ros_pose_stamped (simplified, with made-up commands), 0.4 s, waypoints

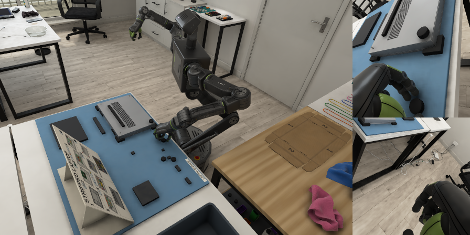R 303 -477 207, 0 0 -100, 76 64 0, 17, tips 17 24 107, 17 70 108, 7 43 74, -10 40 66, -21 39 59. L 268 443 27, 0 0 -100, -85 53 0, 28, tips 15 -25 124, 24 -68 125, 6 -68 125, -10 -40 66, -21 -39 59. Base. Camera 491 1351 954, -23 -74 -64, -97 24 7
right_pose: {position: {x: 0.3026, y: -0.4774, z: 0.2069}, orientation: {x: 0.422, y: 0.907, z: 0.001, w: 0.000}}
right_gripper: {position: 0.0170}
right_thumb: {thumb_x: 0.0170, thumb_y: 0.0244, thumb_z: 0.1066}
right_index: {index_x: 0.0169, index_y: 0.0695, index_z: 0.1077}
right_middle: {middle_x: 0.0065, middle_y: 0.0434, middle_z: 0.0744}
right_ring: {ring_x: -0.0096, ring_y: 0.0400, ring_z: 0.0655}
right_little: {little_x: -0.0214, little_y: 0.0392, little_z: 0.0593}
left_pose: {position: {x: 0.2683, y: 0.4427, z: 0.0272}, orientation: {x: -0.484, y: 0.875, z: 0.001, w: 0.001}}
left_gripper: {position: 0.0281}
left_thumb: {thumb_x: 0.0152, thumb_y: -0.0253, thumb_z: 0.1242}
left_index: {index_x: 0.0242, index_y: -0.0684, index_z: 0.1253}
left_middle: {middle_x: 0.0063, middle_y: -0.0684, middle_z: 0.1249}
left_ring: {ring_x: -0.0098, ring_y: -0.0403, ring_z: 0.0659}
left_little: {little_x: -0.0211, little_y: -0.0386, little_z: 0.0594}
base: {forward: 0.0000, left: 0.0000, turn_left: 0.000}

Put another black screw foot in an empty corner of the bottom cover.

right_pose: {position: {x: 0.3027, y: -0.4774, z: 0.2068}, orientation: {x: 0.422, y: 0.907, z: 0.002, w: 0.000}}
right_gripper: {position: 0.0176}
right_thumb: {thumb_x: 0.0166, thumb_y: 0.0242, thumb_z: 0.1072}
right_index: {index_x: 0.0177, index_y: 0.0689, index_z: 0.1078}
right_middle: {middle_x: 0.0065, middle_y: 0.0433, middle_z: 0.0736}
right_ring: {ring_x: -0.0097, ring_y: 0.0400, ring_z: 0.0649}
right_little: {little_x: -0.0208, little_y: 0.0393, little_z: 0.0586}
left_pose: {position: {x: 0.2690, y: 0.4431, z: 0.0232}, orientation: {x: -0.483, y: 0.875, z: 0.001, w: 0.001}}
left_gripper: {position: 0.0206}
left_thumb: {thumb_x: 0.0147, thumb_y: -0.0292, thumb_z: 0.1242}
left_index: {index_x: 0.0232, index_y: -0.0634, index_z: 0.1253}
left_middle: {middle_x: 0.0063, middle_y: -0.0645, middle_z: 0.1249}
left_ring: {ring_x: -0.0098, ring_y: -0.0404, ring_z: 0.0661}
left_little: {little_x: -0.0208, little_y: -0.0386, little_z: 0.0594}
base: {forward: -0.0001, left: -0.0001, turn_left: 0.000}
